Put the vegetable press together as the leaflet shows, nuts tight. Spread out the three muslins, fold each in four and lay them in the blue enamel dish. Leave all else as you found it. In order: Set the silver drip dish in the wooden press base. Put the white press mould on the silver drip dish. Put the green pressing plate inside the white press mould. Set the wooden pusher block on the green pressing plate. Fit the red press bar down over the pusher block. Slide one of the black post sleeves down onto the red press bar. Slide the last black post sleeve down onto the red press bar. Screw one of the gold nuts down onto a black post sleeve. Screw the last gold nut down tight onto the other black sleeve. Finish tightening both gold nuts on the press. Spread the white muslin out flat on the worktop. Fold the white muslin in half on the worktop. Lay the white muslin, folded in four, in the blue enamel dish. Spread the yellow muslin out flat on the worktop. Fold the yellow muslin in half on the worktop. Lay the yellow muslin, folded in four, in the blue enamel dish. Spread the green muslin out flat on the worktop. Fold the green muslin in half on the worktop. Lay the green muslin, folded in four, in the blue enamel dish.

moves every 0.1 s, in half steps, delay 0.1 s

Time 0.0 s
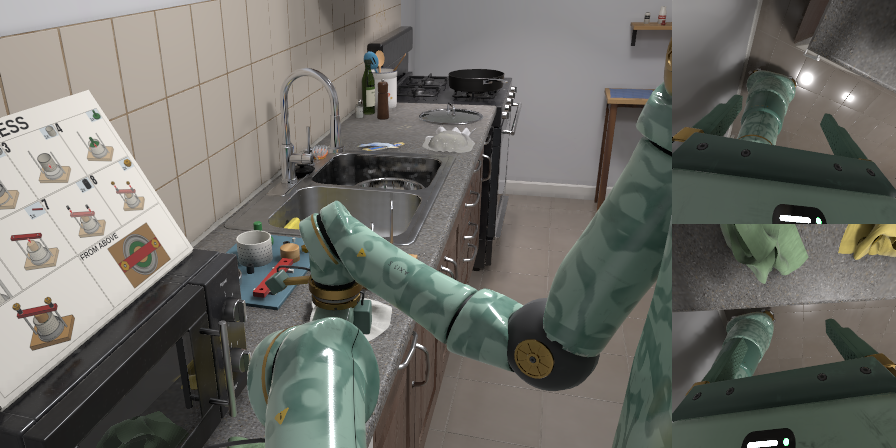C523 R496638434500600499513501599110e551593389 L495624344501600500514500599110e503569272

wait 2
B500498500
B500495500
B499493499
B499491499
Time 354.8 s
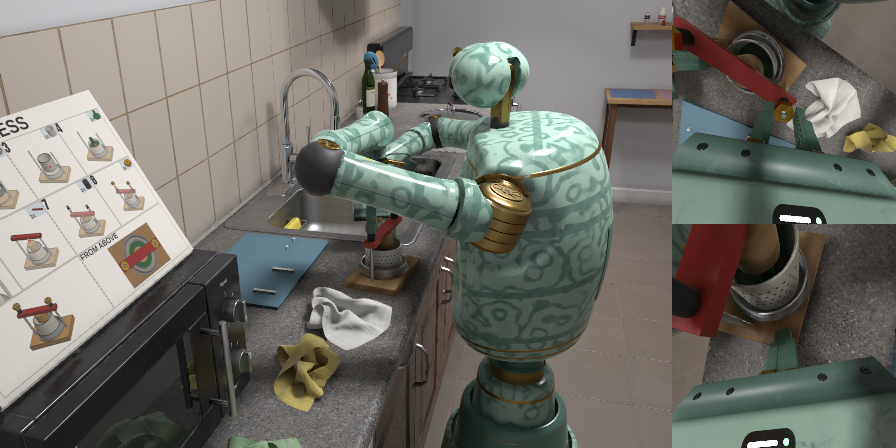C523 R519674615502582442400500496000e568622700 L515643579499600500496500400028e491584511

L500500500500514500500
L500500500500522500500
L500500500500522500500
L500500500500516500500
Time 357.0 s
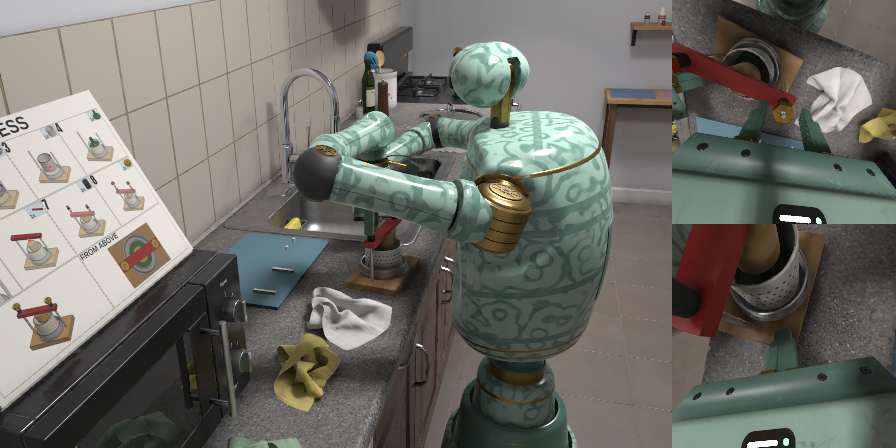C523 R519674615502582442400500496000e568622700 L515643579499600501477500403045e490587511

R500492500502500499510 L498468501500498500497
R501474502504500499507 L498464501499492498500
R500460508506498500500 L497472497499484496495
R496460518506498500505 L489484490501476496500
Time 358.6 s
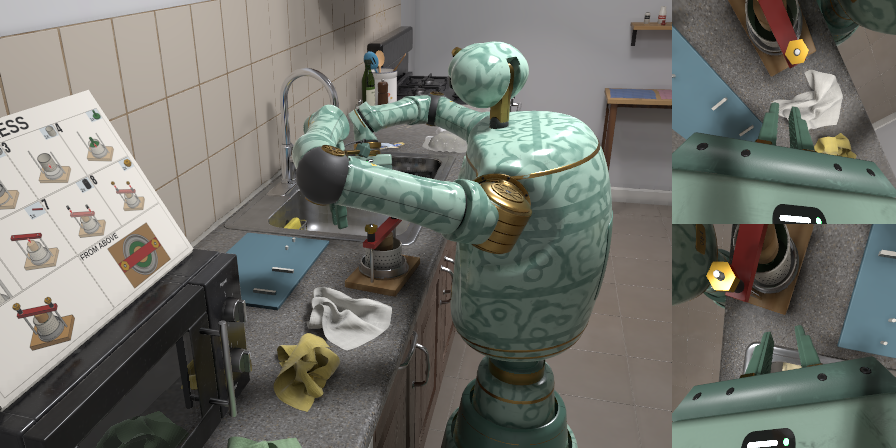C523 R517650629504594467401500489031e564604700 L498638571512599506542501409016e493583496

R509464494517496502504 L493526506512476484497
R508468492517494502500 L494532508512476484500
R508472492519494503504 L496536507512476484500
R510478491519494501500 L495540505512476484500
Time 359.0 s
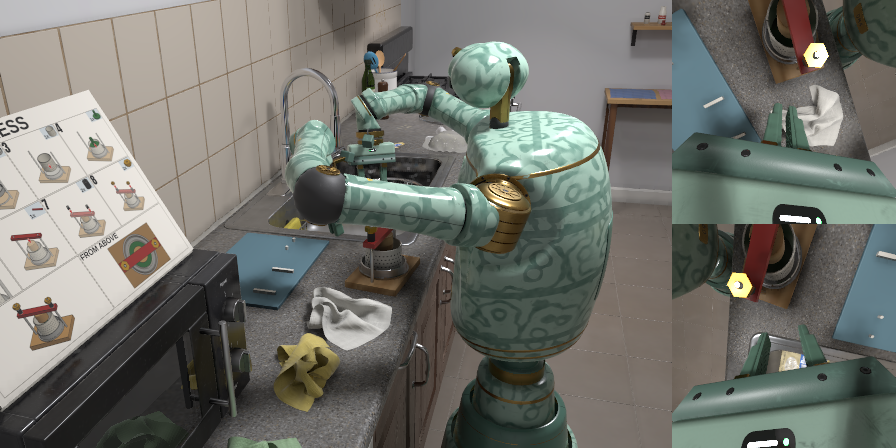C523 R518642627503598481401500485040e559597696 L496643573522596518558502419008e491591491

R512484489517494502500 L497542505512476484492
R517490479513494503500 L500544506512476484500
R525494469511494501500 L502546508512478484500
R528496464506494500500 L512550513513484486500
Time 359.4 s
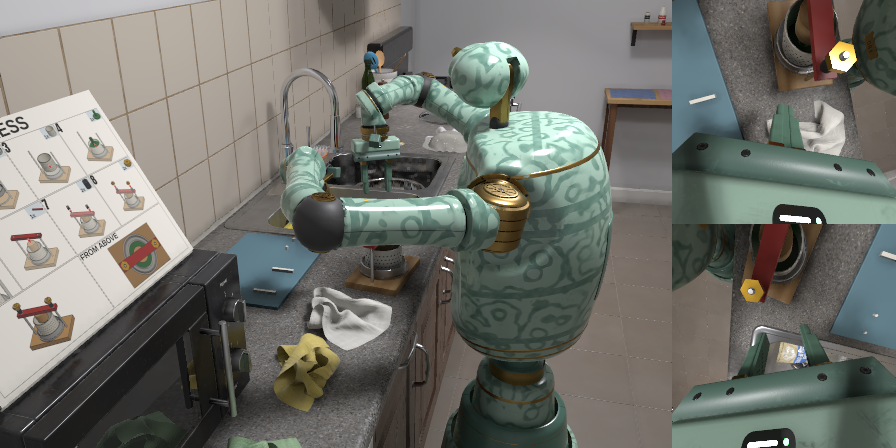C523 R521638625501600493402500481044e555590692 L495652574528591531572501431000e491600486

R529496461506494500500 L524556523513490488500
R528498464504496501500 L535556530512494491500
R528498464504496501500 L540552535511496493500
R523498471504496501500 L535542530507498496500
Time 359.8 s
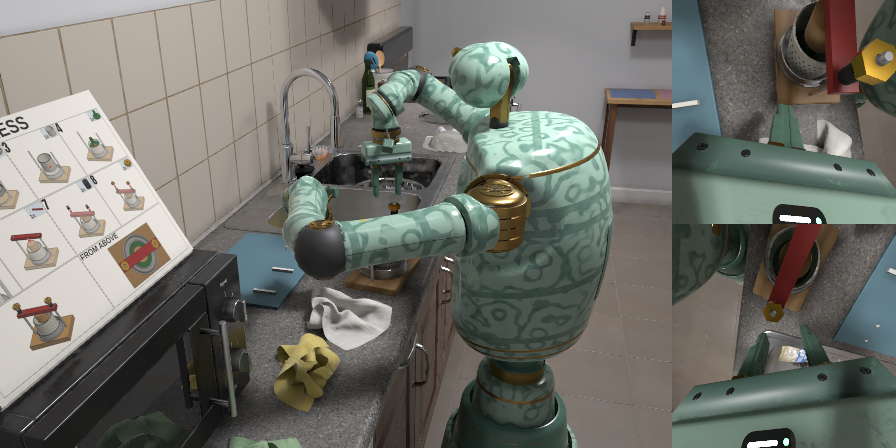C523 R527638616501600499403500477044e548583685 L500665580534584542578500438000e491614486

R515498479 L526528522505498497500e497518513
R510500489 L515514511
L505504503
hold
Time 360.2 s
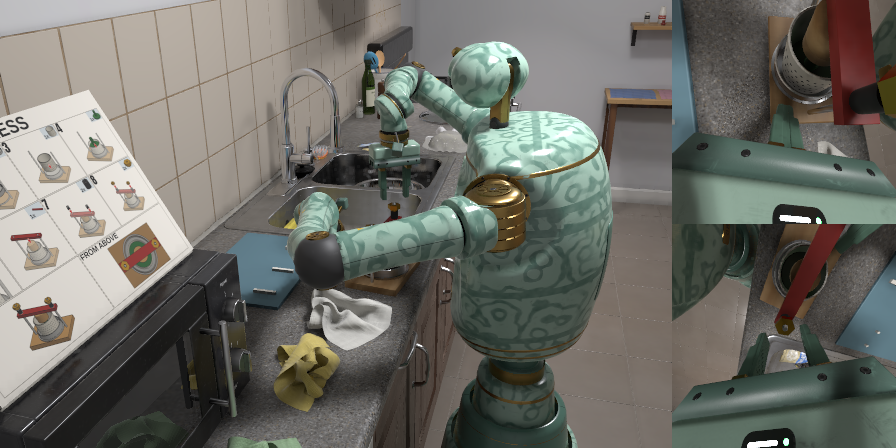C523 R530638612500600501403501476044e547581683 L505670584535582545579500439000e490616488

hold
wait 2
L502500499
L500504500
L500508500
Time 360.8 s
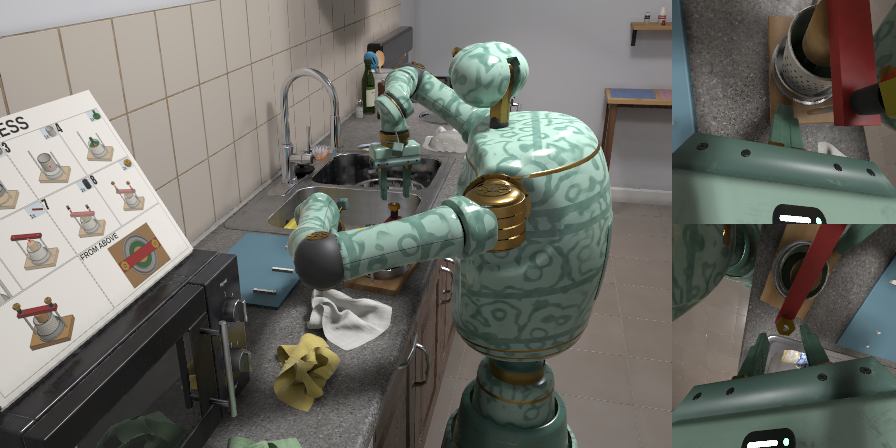C523 R530638612500600501403501476044e547582683 L505671584535582545579500439000e490616487

L500510500
L502508499
L502506499
L502506499
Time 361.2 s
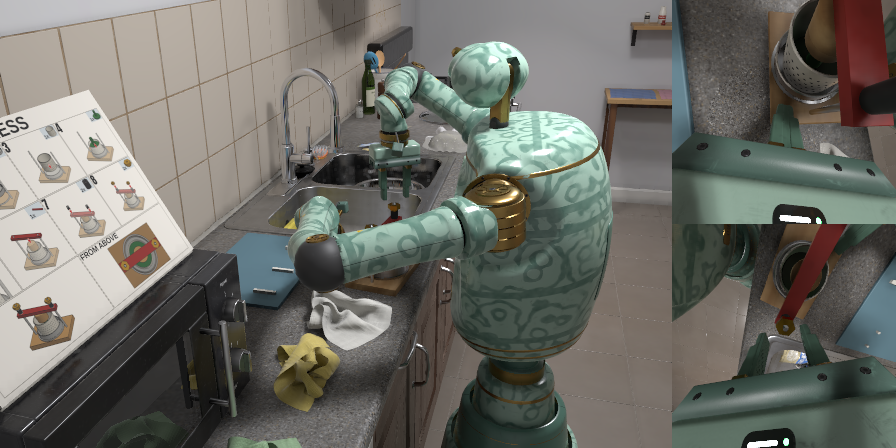C523 R530638612500600501403501476044e547582683 L505673584535582545579500439000e490618488

L500506500
L500504500
L500504500
hold
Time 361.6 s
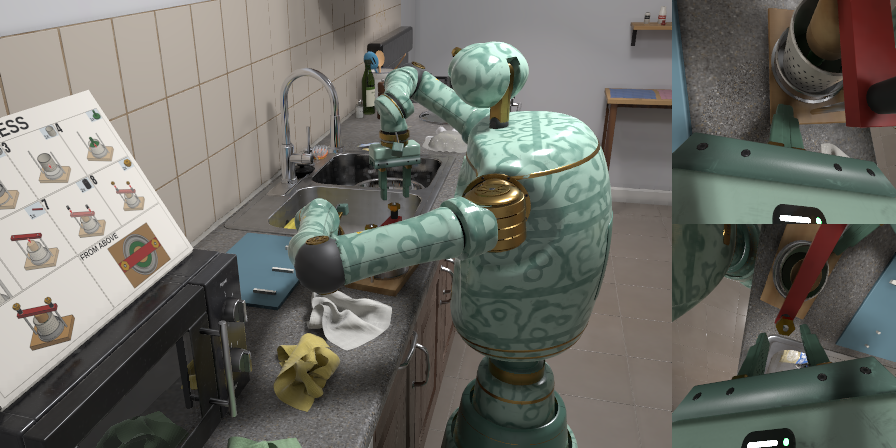C523 R530638612500600501403501476044e547582683 L505674584535582545579500439000e490618488

L502504499
L502504499
L500504500
L500500500
hold
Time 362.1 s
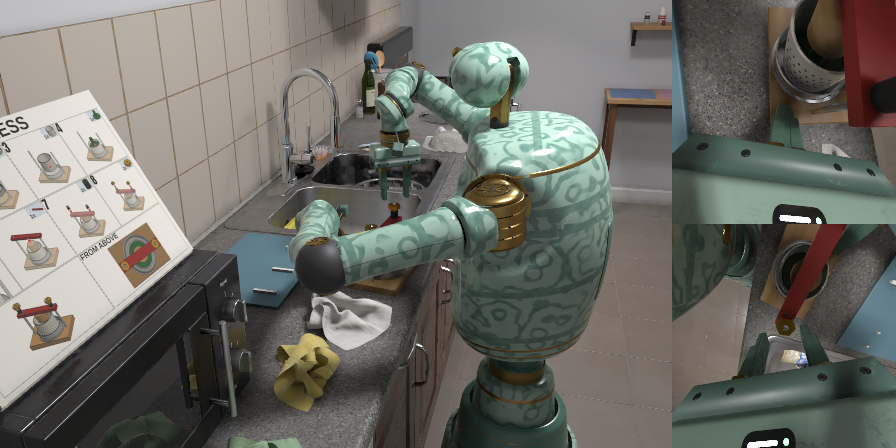C523 R530638612500600501403501476044e547582683 L505675584535582545579500439000e491619488

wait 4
L502502499
L502506499
L502510499
hold
L502512499
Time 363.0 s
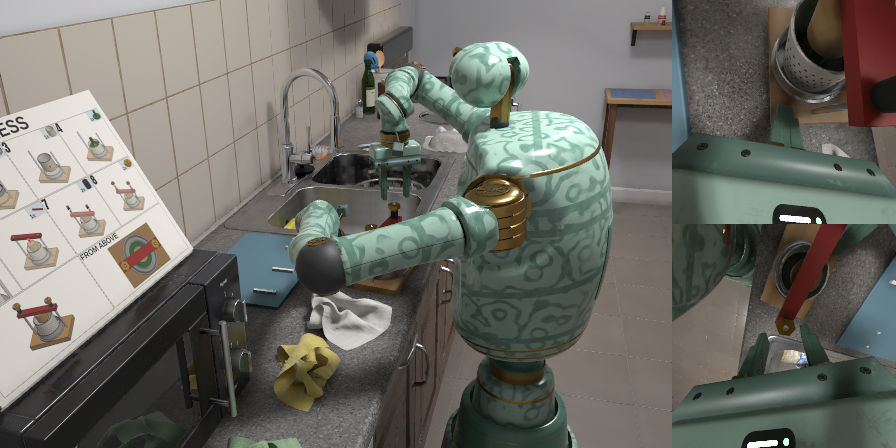C523 R530638612500600501403501476044e547582683 L505675584535582546579500439000e491619488

hold
L502514499
hold
hold
hold
L502512499
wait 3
R500504500500496500500
R498512501500492500497
R498520501500490500500
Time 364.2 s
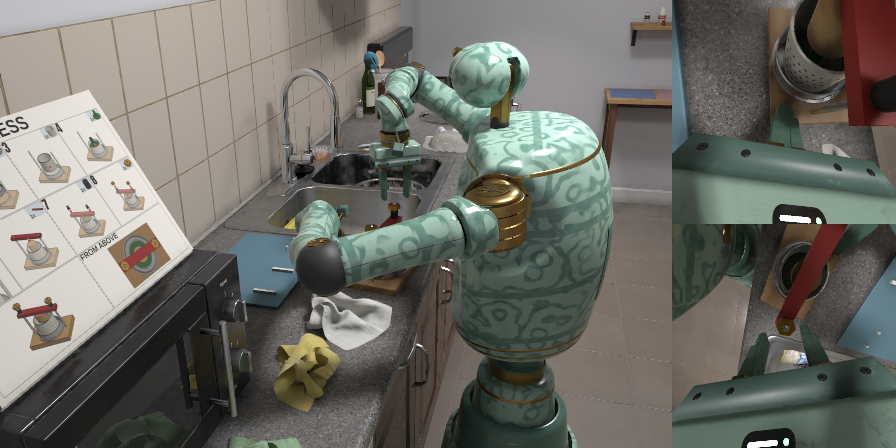C523 R530638612500600501404501474044e546583683 L505675584535582546579500439000e491619487

R498524499500488500500
R498522499498488501500 L502514499
R498514501499490502500
R498506501
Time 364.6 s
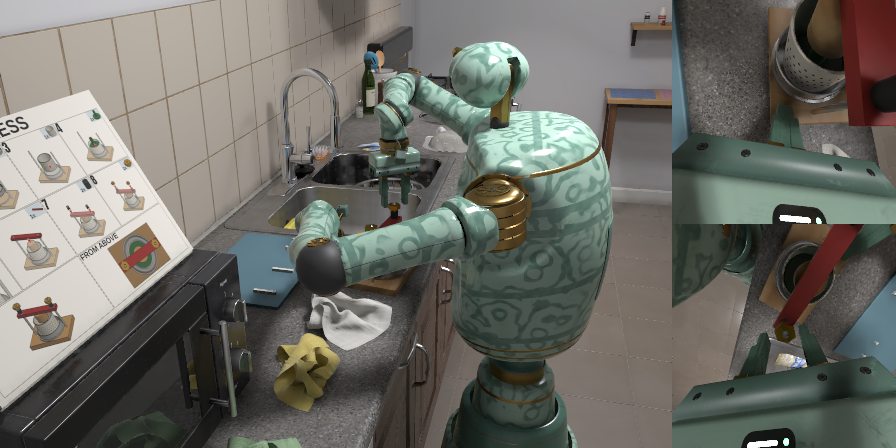C523 R530643612500600500406500467041e545586683 L505675584535582546579500439000e491619487

R498502501500498500500
hold
R500500500
hold
